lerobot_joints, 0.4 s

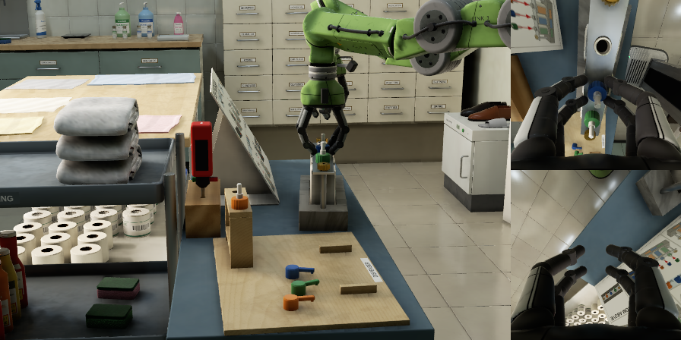R joints 34 -4 46 70 119 149 34, 433 -437 169, 0 0 -100, 63 78 0, 30, tips 19 -23 146, 18 23 147, -18 23 147, -18 -23 147. L joints -42 4 69 19 143 113 -168, 444 -134 147, 0 0 -100, -99 -12 0, 23, tips 18 19 146, 18 -20 146, -18 -20 146, -18 20 147. Torso joints 798. Base. Camera 433 1471 519, 9 -96 -26, -100 -9 -1
{"right_j1.pos": 34.0, "right_j2.pos": -3.7, "right_j3.pos": 46.3, "right_j4.pos": 70.4, "right_j5.pos": 119.1, "right_j6.pos": 148.7, "right_j7.pos": 34.1, "right_grip.pos": 24, "right_thumb_x.pos": 18.8, "right_thumb_y.pos": -23.0, "right_thumb_z.pos": 146.4, "right_index_x.pos": 18.4, "right_index_y.pos": 22.8, "right_index_z.pos": 147.0, "right_middle_x.pos": -18.4, "right_middle_y.pos": 23.1, "right_middle_z.pos": 146.7, "right_ring_x.pos": -18.4, "right_ring_y.pos": -23.0, "right_ring_z.pos": 146.9, "left_j1.pos": -42.3, "left_j2.pos": 4.0, "left_j3.pos": 69.1, "left_j4.pos": 19.4, "left_j5.pos": 142.8, "left_j6.pos": 113.1, "left_j7.pos": -167.7, "left_grip.pos": 18, "left_thumb_x.pos": 18.2, "left_thumb_y.pos": 19.3, "left_thumb_z.pos": 146.4, "left_index_x.pos": 18.4, "left_index_y.pos": -19.7, "left_index_z.pos": 146.4, "left_middle_x.pos": -18.4, "left_middle_y.pos": -19.9, "left_middle_z.pos": 146.5, "left_ring_x.pos": -18.4, "left_ring_y.pos": 20.3, "left_ring_z.pos": 146.7, "t1.pos": 797.6, "forward.pos": 0.0, "left.pos": 0.0, "turn_left.pos": 0.0}

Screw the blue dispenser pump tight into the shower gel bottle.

{"right_j1.pos": 34.0, "right_j2.pos": -3.7, "right_j3.pos": 46.2, "right_j4.pos": 70.4, "right_j5.pos": 119.1, "right_j6.pos": 148.7, "right_j7.pos": 34.1, "right_grip.pos": 24, "right_thumb_x.pos": 18.8, "right_thumb_y.pos": -23.1, "right_thumb_z.pos": 146.4, "right_index_x.pos": 18.4, "right_index_y.pos": 22.9, "right_index_z.pos": 146.9, "right_middle_x.pos": -18.4, "right_middle_y.pos": 23.3, "right_middle_z.pos": 146.6, "right_ring_x.pos": -18.4, "right_ring_y.pos": -23.1, "right_ring_z.pos": 146.9, "left_j1.pos": -42.2, "left_j2.pos": 4.5, "left_j3.pos": 63.7, "left_j4.pos": 26.9, "left_j5.pos": 140.9, "left_j6.pos": 117.0, "left_j7.pos": -123.7, "left_grip.pos": 17, "left_thumb_x.pos": 18.2, "left_thumb_y.pos": 19.7, "left_thumb_z.pos": 146.5, "left_index_x.pos": 18.4, "left_index_y.pos": -19.4, "left_index_z.pos": 146.4, "left_middle_x.pos": -18.4, "left_middle_y.pos": -19.8, "left_middle_z.pos": 146.4, "left_ring_x.pos": -18.4, "left_ring_y.pos": 20.0, "left_ring_z.pos": 146.6, "t1.pos": 797.6, "forward.pos": 0.0, "left.pos": 0.0, "turn_left.pos": 0.0}
